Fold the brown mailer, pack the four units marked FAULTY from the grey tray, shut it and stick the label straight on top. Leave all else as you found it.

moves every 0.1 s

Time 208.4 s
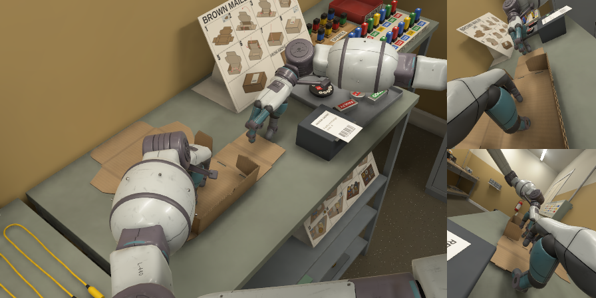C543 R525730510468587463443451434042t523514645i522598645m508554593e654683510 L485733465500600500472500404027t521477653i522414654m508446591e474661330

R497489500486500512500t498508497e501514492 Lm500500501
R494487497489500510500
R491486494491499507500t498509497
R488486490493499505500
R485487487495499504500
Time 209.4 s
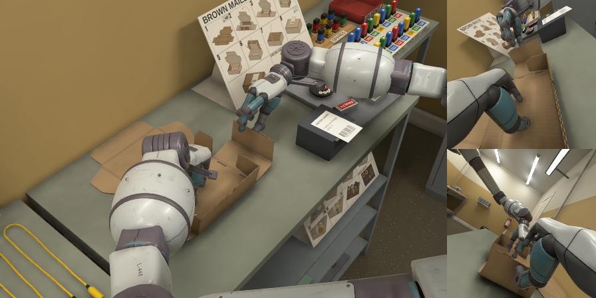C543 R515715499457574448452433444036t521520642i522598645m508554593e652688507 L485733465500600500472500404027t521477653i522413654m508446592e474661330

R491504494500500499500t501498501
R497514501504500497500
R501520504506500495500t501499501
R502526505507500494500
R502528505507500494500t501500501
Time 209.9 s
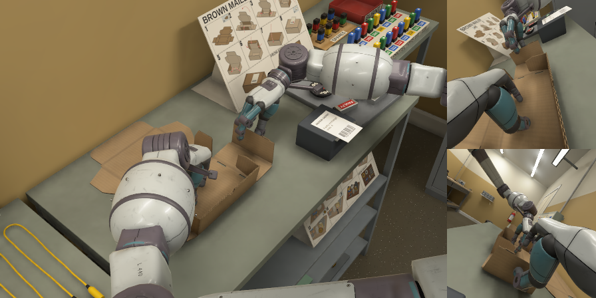C543 R516723500462581455448441439038t522518643i522598645m508554593e651687507 L485733465500600500472500404027t521477653i522413654m508446592e474661330

R500528505505500495500e498498501
R499525503503500497500e498500500
R495516499t501501500
R492507494
R490496493
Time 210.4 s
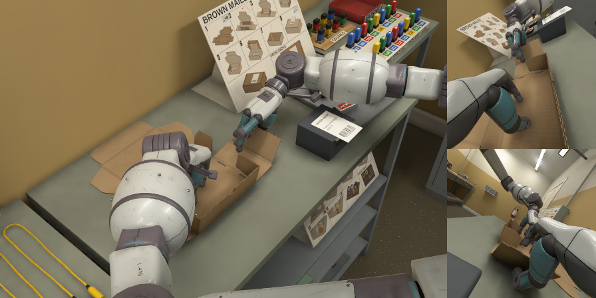C543 R515730499464584458446445436039t523517644i522598645m508554593e649688507 L485733465500600500472500404027t521477653i523414654m508446592e474661330

R491490493500500499500t500501499
R491485493502500497500
R489484491505500496500t500502499
R487484488508500494500
R485485485510500491500t499502500e488476511
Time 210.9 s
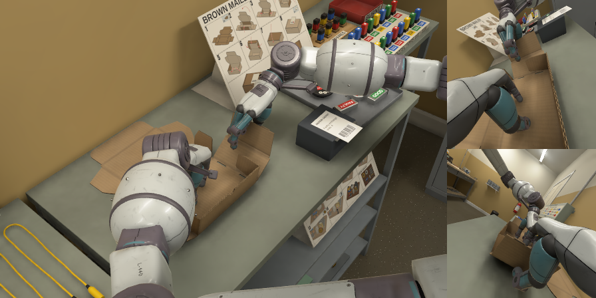C543 R511722494470589465442454432039t523517643i522598645m508554593e648683509 L485733465500600500472500404027t521477653i522414654m508446592e474661330

R483488483512500488500e482472512
R483491484513500488500e478472511
R488497490509500492500
R494499498m500500501
R504503508500500499500
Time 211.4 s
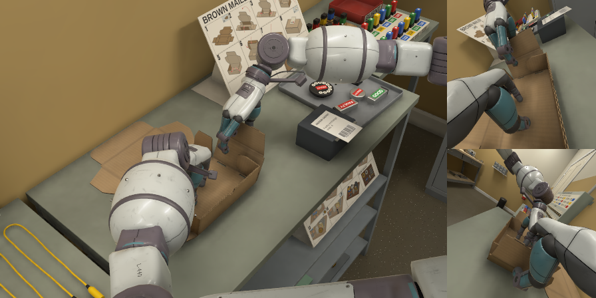C543 R507718490482596479438473427038t522518644i522598645m508555593e640673513 L484733465500600500472500404027t521477653i523413654m508446592e474661330

R510502516500500499500t499502499
R518494525
R521484528t500501499e520488507
R518475525e517483508
R511473516501500499500t500499500
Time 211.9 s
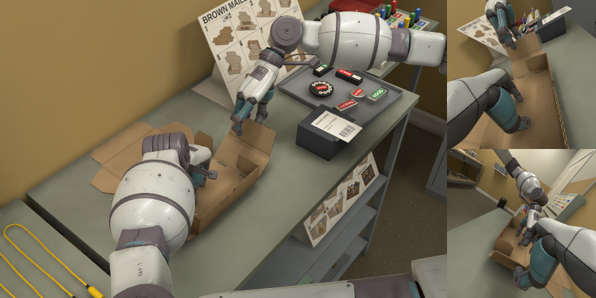C543 R516711500483596480437473427037t522519642i522598645m508555593e648669516 L485733465500600500472500404027t521477653i522413654m508446592e474661330

R503476508
R499485503501500498500t500499501
R498494502
hold
hold
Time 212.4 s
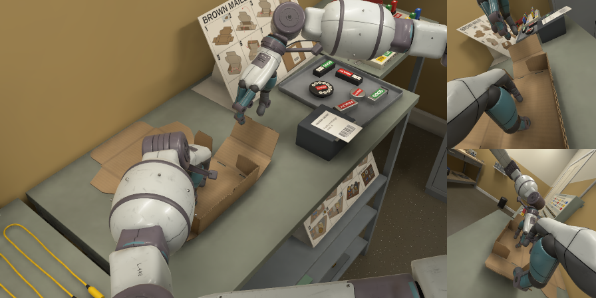C543 R517705501484597481437475427038t522518643i522598645m508555593e648665517 L485733465500600500472500404027t521477653i522413654m508446592e474661330

hold
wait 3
R496503503
R496504504
hold
hold
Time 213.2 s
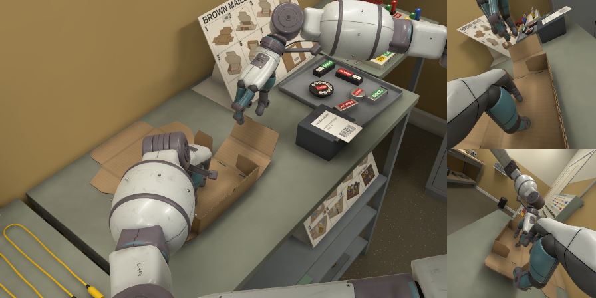C543 R517705502484597481437475427038t522518643i522598645m508555593e648665517 L485733465500600500472500404027t521477653i522413654m508446592e474661330

hold
Rt501499500i500502500
Rt501488504i500515500m499504510
Rt501469505i502528499m498526535
Rt500451495i505546491m497571544
Rt499456487i507544486m498592525
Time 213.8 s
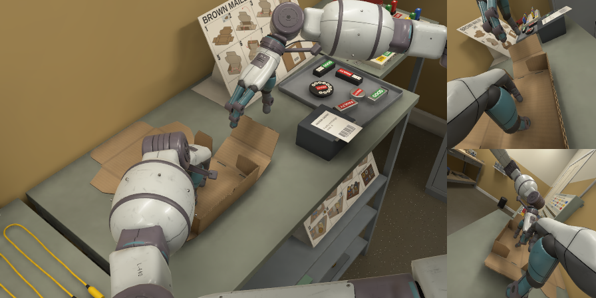C543 R517705502484597481437475427119t523477645i525639641m506603639e648665517 L485733465500600500472500404027t521477653i522413654m508446592e474661330

Rt498470483i506530488m500574501
Ri503513493m501537491
Rt499495494m500514494
hold
R497502502501501498500t500503501i500497503m500498503
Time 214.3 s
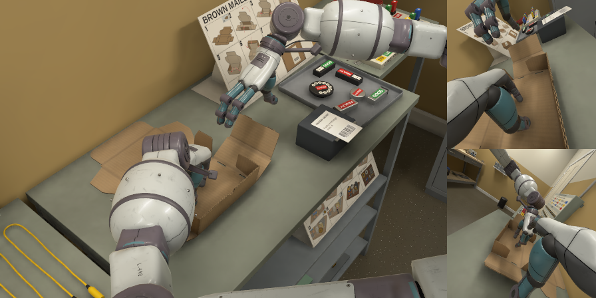C543 R517705502484597481437475427119t521456630i530659631m506660632e648665517 L485733465500600500472500404027t521477653i522413654m508446592e474661330

R494502502502506496500t500506506i500493507m500493507
R491501501503512492500t500509509i500490509m500490509
R488502500504518488500t500511509i500489509m500489509
R485500499505522486500t500511508i500489509m500489509e492478506
R484501499506524485500t500509506i500489508m500489508
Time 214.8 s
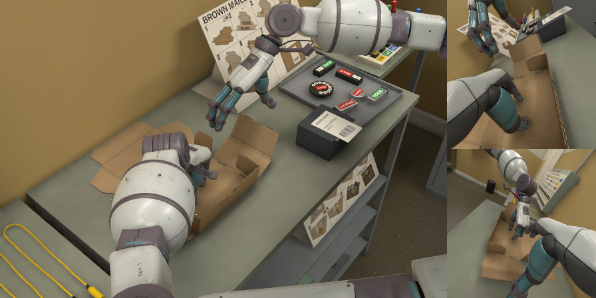C543 R513705501498599490417493445119t521471643i530644644m506644646e645659519 L485733465500600500472500404027t521477653i522413654m508446592e474661330

R484501500506524485500t500506504i500495504m500495504
R484501500506524485500t500504502i500496503m500496502
R484501500507524485500
R484501500507524485500t500501501i500498501
R484502501506525486500t500500499i500494502m500497501
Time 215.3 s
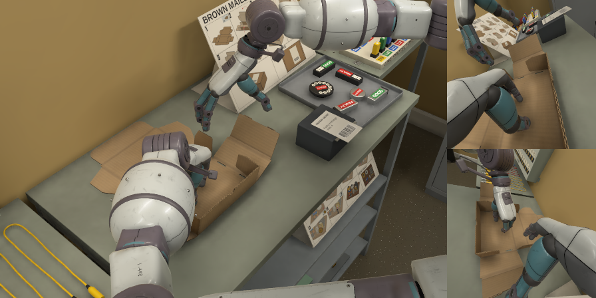C543 R507704501521598497403521485119t521477647i530638649m506639649e634650519 L485733465500600500472500404027t521477653i522413654m508446592e474661330

R483502502504526487500t500497498i500499500m500500501e470485496
R483503503500526491500t500501500i500501499m500501500e475488496
R483504505495526496500t500502501i500503499
R485506506491526501500
R487508507489526505500
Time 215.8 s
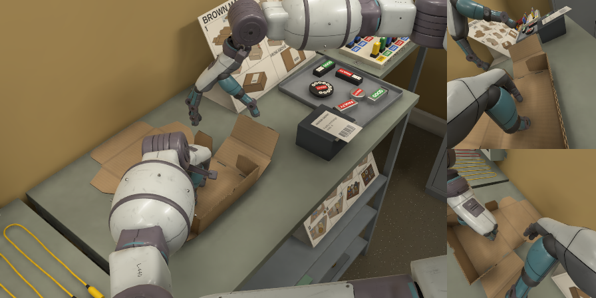C543 R500705501526594479408531526119t521478647i530639648m506639650e624646517 L485733465500600500472500404027t521477653i523413654m508446592e474661330

R487508507488525507500
R488507507487525508500
R487508506487525508500
R488509506487525508500e515514500
R488514505487524509500e516517499
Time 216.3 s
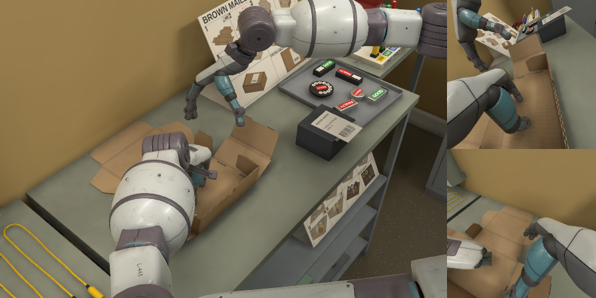C543 R493707502498588453423529557119t521478647i530639648m506639650e629654517 L485733465500600500472500404027t521477653i523413654m508446592e474661330

R490523503486522511500e521523498
R493534499484520513500
R495541498484517514500
R497542498486513514500
R497534498490509511500
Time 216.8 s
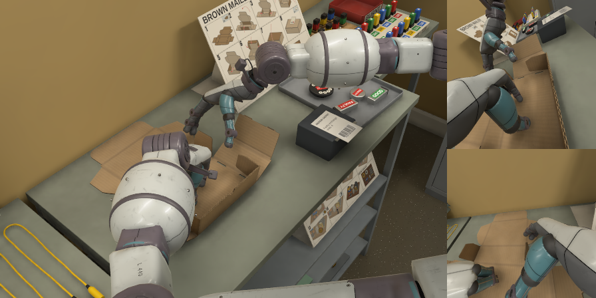C543 R490722501465570438435530570119t521478647i530639648m506639650e640669515 L485733465500600500472500404027t521477653i523413654m508446592e474661330

R497523499494506507500
R497511500497503503500
R498506500499501501500
hold
hold
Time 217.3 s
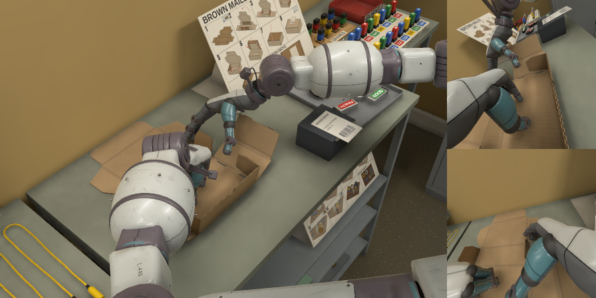C543 R489725500460566437437529572119t521478647i530639648m506639650e643674513 L485733465500600500472500404027t521477653i523413654m508446592e474661330

R502502498
R506500494e508496503
R510495491501500501500
R511489490503500502500
R513487487504501503500
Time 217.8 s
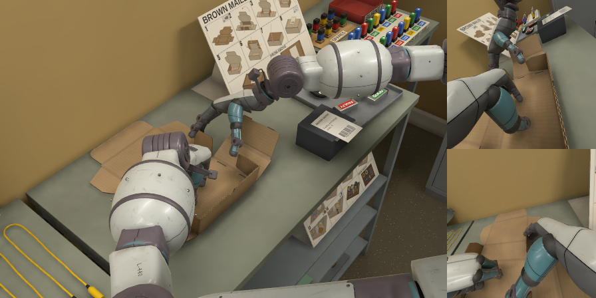C543 R494722496458567439436526573119t521478647i530639648m506640649e648673514 L485733465500600500472500404027t521477653i523413654m508446592e474661330

R514487486504502503500m500499500
R515491483503503503500
R516494482503503503500i500498501m500494502
R517498481502503502500
R518501481502502502500i498495502m502494502e520504498
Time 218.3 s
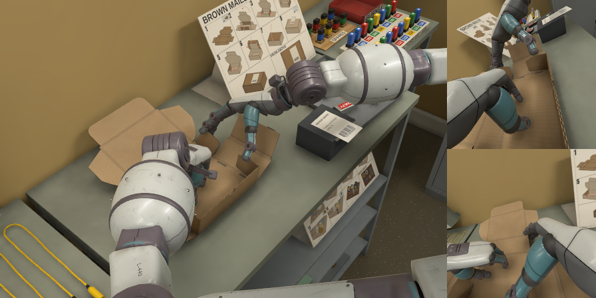C543 R502716488451569446439517578119t521478647i533642647m504642649e658674514 L485733465500600500472500404027t521477653i523414654m508446592e474661330

R518507481503501502500i496494502e520506497
R518512482504501503500i495493502m503494501e520509495
R515516484506500505500m503493502
R512519487507500506500i494495502
R508518491506499505500m503492502
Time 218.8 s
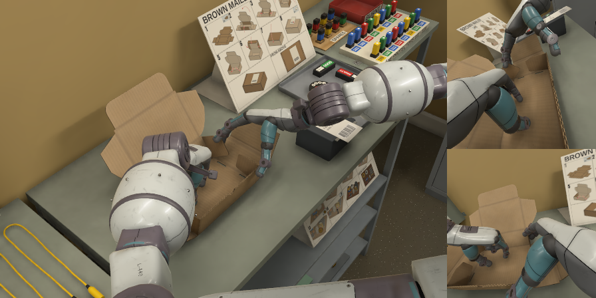C543 R510720481443570456439501580119t521478647i532636650m505641649e668679511 L485733465500600500472500404027t521477653i522413654m508446592e474661330

R504516495504499503500
R501512498i494499500m503492502
R499509499499500499500i494500499m503492502
Ri493501499
Ri493502498
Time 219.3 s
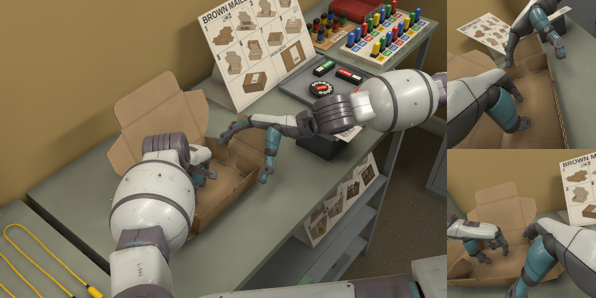C543 R511721480441570459440495580119t521478647i531635650m505640649e671683509 L485733465500600500472500404027t521477653i522413654m508446592e474661330

Rm503491502
Ri493503498m504491502
R497508501i493503498
Ri492504498m504490502
R496506502496499497500i492504498
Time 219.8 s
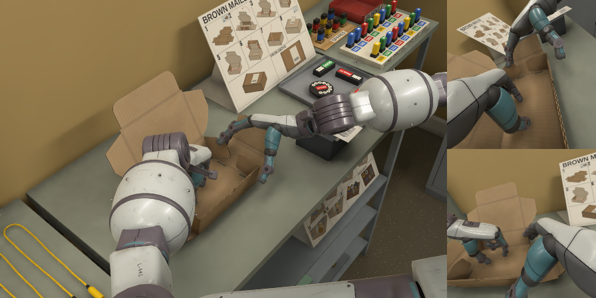C543 R511721480441570459440495580119t521478647i531636649m505641649e671683509 L485733465500600500472500404027t521477653i522413654m508446592e474661330

R495502503493499495500i492505498m505489502
R491498506490499493500
R487495509488499491500i492505497
R483494512488499491500m506488503
R481496515490499493500i491505497m506488503e478482510
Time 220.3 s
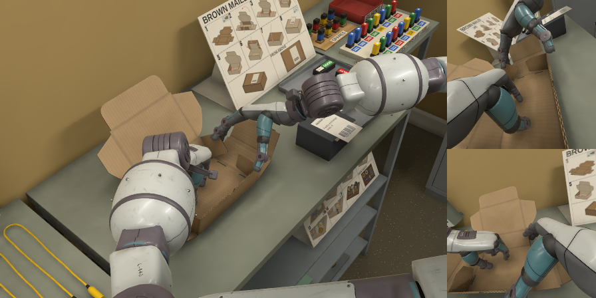C543 R507717483448569450440511579119t521478647i531637649m504640649e665677512 L485733465500600500472500404027t521477653i522413654m508446592e474661330

R481501515492498495500i491505497m507488503
R482506514
R486508510496498498500m508490503
R491508504m509491503
Rm510493503
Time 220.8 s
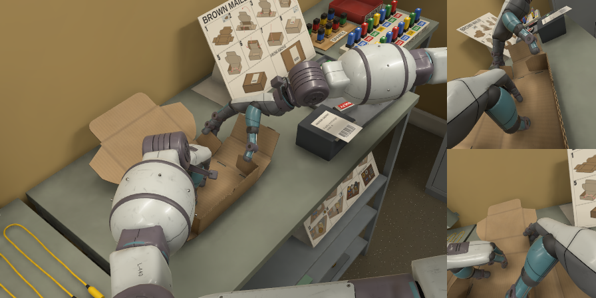C543 R502716489451569448440516578119t521478647i531639648m503635649e659673514 L485733465500600500472500404027t521477653i522414654m508446592e474661330

Ri490503497
Ri490503498m511494503
R495506499i489502498m511495503
R492500502m512495503
R488495507497497500500m513496502
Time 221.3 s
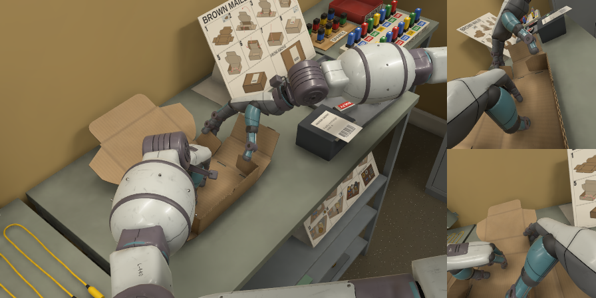C543 R502716489451570448441517578119t521478647i530639648m503635651e658673515 L485733465500600500472500404027t521477653i522414654m508446592e474662330

R483496512496496499500
R480501516495496499500m512497501
R483510516496497498500i500499501m501503499e484495501
R488513513i502498501m498504498
R493510507i503498501m497504498
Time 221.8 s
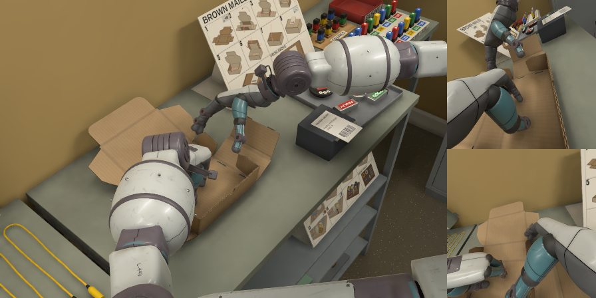C543 R495717495455568442437522575119t521478647i527639648m509637650e651670515 L484733465500600500472500404027t521477653i523413654m508446592e474661330

Ri503498501
R498503502499500500500m497501499
Rm498500500
hold
hold
R499507501
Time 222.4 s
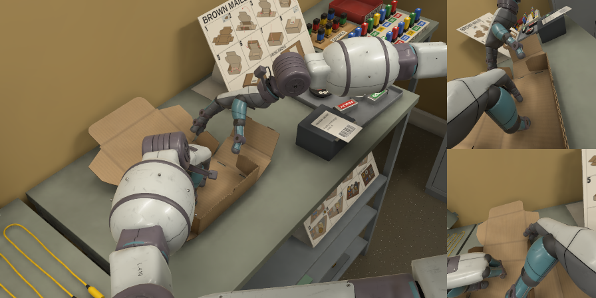C543 R495717495455567441437523574119t521478647i530638649m506639650e651671515 L485733465500600500472500404027t521477653i523413654m508446592e474661330

R500511500499499499500
R504509497500500499500
R507502494501501500500
R510498490502502501500
R510498489502501502500
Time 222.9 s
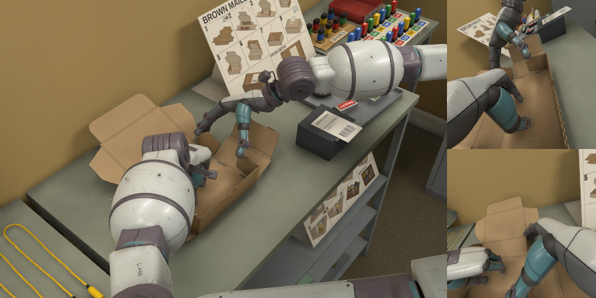C543 R498719492454568443438521575119t521478647i530639648m506639650e654672515 L485733465500600500472500404027t521477653i523413654m508446592e474661330

R510500489502501502500
R509501490501502501500
R509502490501502501500i499497501
R507502491i498496501e508500500
R504503495
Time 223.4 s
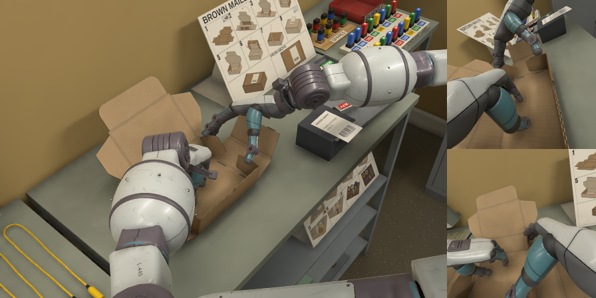C543 R503717487450568447439516578119t521478647i531640648m506639650e660674514 L485733465500600500472500404027t521477653i523413654m508446592e474661330

Ri497496501
R499504501499500499500i497496501
Ri497495502
hold
hold
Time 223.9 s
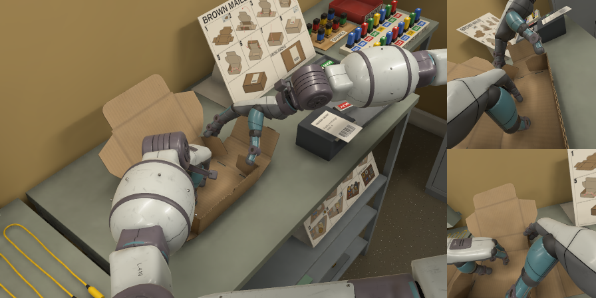C543 R504717486450568447439516578119t521478647i531640648m505639649e661674514 L485733465500600500472500404027t521477653i523413654m508446592e474661330

R502506498i497495502m501499500
R505508494500501499500i497494502
R508510492501501500500i496494502
R508511492501500501500
R508513492502500502500
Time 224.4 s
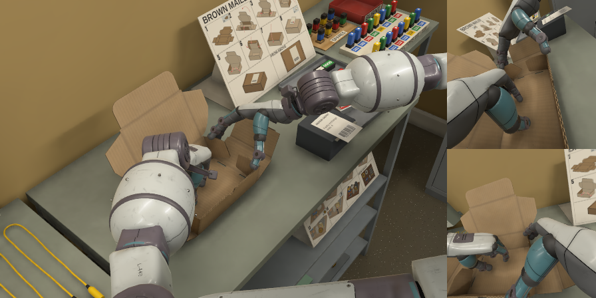C543 R507718484448569449439512579119t521478647i531639648m506640649e664676513 L485733465500600500472500404027t521477653i522413654m508446592e474661330

R507515493503500502500i495494502
R506515493503500502500m501497501
R504514496502500501500
R501511497500500500500i495497501m501496502
Ri495498501
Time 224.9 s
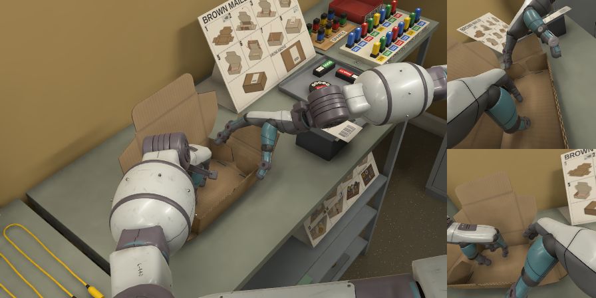C543 R510721481444569455439502579119t521478647i531635650m506641649e669680510 L485733465500600500472500404027t521477653i522413654m508446592e474661330

Ri495499500
Ri495500500m501495502
Ri494501499
R499509501498499499500
R500511500499499499500i494502498m502494501
R500513499499500499500
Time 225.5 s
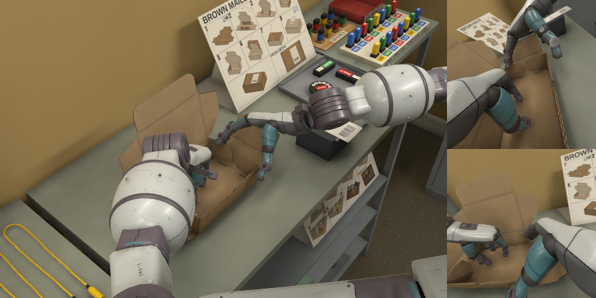C543 R510721481443569456439501579119t521478647i530636650m505641649e669681510 L485733465500600500472500404027t521477653i522413654m508446592e474661330

R500513499499500499500i494502499
R499513499i494502499m503492502
R499512500498500498500
R498510501m503491502
Ri493502498m502490502
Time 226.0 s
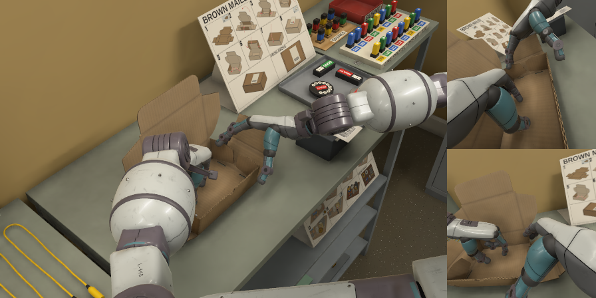C543 R511723480441569458439497579119t521478647i531637649m505642649e670683509 L485733465500600501472500404027t521477653i522413654m508446592e474661330

Rm502489503
Ri493503498m503489503
R499511500
R500512499i493504498m503488503
hold
Ri492504498m503487503
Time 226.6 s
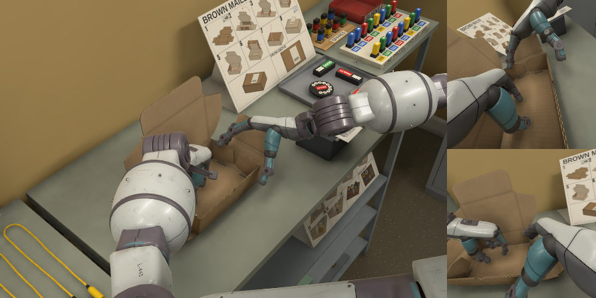C543 R511723480441569458439496580119t521478647i531637649m505642649e671684508 L485733465500600501472500404027t521477653i522413654m508446592e474661330

Rm503486503
Ri492505497m503485503
hold
Ri491505497m503484503
hold
Rt500508504m503484504
Rt501519507
Rt501507503i491506497
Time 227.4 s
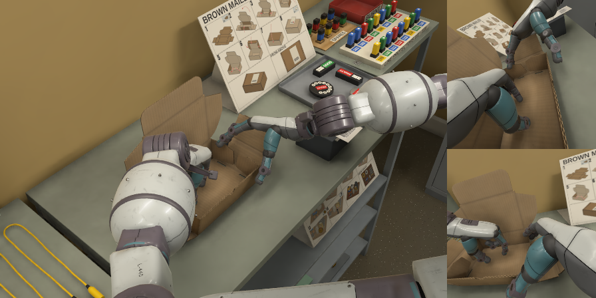C543 R511723480441569459439496579119t522490652i531636649m505641649e671684508 L485733465500600501472500404027t521477653i522413654m508446592e474661330

Rt501503501
Rt501499500
Rt501502501
Rt501505501
Rt501506501
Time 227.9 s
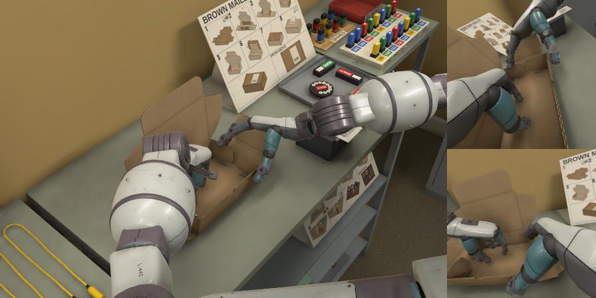C543 R511723480441569459439496579119t523493652i531636650m505641649e671684508 L485733465500600501472500404027t521477653i522413654m508446592e474661330

Rt501506501
Rt500505501
Rt500505500
Rt501505500
Rt501503500
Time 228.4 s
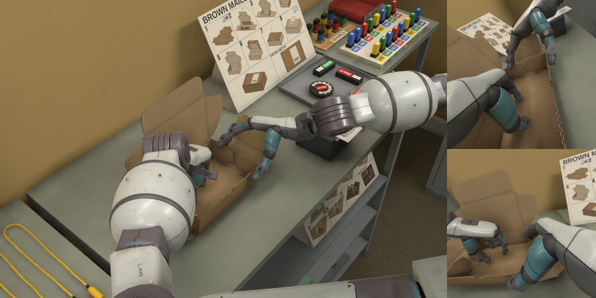C543 R511723480441569459439496579118t524500653i531636650m505641649e671684508 L485733465500600501472500404027t521477653i522413654m508446592e474661330

Rt501505500
Rt501506501
hold
Rt501502500
Rm503485503
Rt501502500
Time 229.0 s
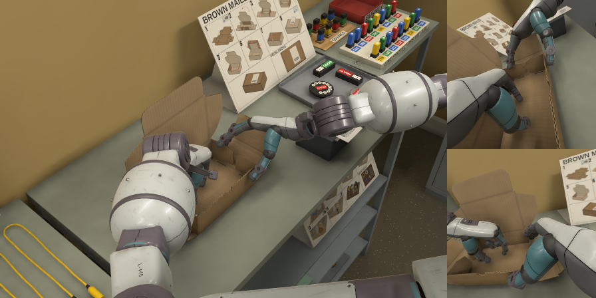C543 R511723480441569459439496579114t525504653i531636650m505641649e671684508 L485733465500600501472500404027t521477653i522413654m508446592e474661330

Rt502508500
Rt502510501
Rt502511501
Rt502510500
Rt502508500
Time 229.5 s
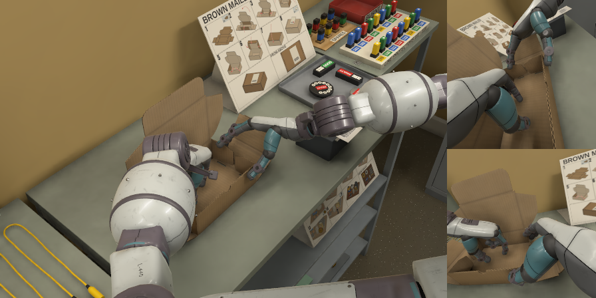C543 R512723479441569458439496579108t527511654i531636650m505641649e671684508 L485733465500600501472500404027t521477653i522413654m508446592e474661330

hold
hold
hold
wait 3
L499507498
L499492497499502499500
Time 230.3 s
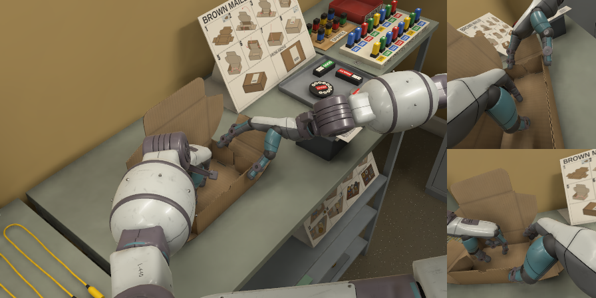C543 R512723479441569458439496579107t527511654i531636650m505641649e671684508 L485733465500600500472500404026t521475653i522412655m508446592e474661330

L497467497500503499500i500498500e495483494
L494442496501504500500t500501500i500499500m500500501e492472492
Rt499500500e496493504 L487435485502506499500t500501500e493471482
Rt498497500 L479445472503509498500e495480471
Rt498496500 L465463458505511496500e499491458
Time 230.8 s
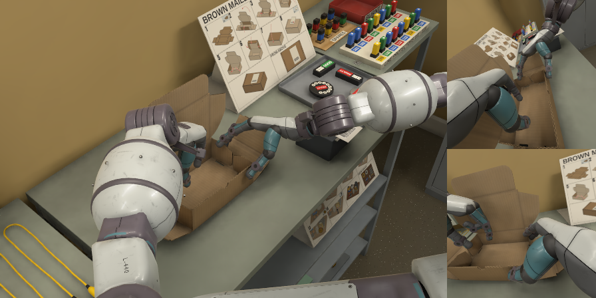C543 R511723480441569458439496579107t528512654i530637650m505640649e671683509 L481709459500600503463503407026t522475653i522410655m508446593e471651322

L457480448507512495500e503501452
Rt500501500 L453490442508513494500e506506451
Rt501503500i491505497m504487503 L453492441508513494500e507506457
Rt501504500 L453500442508512493500e508509463
L453509444509511493500e508512471
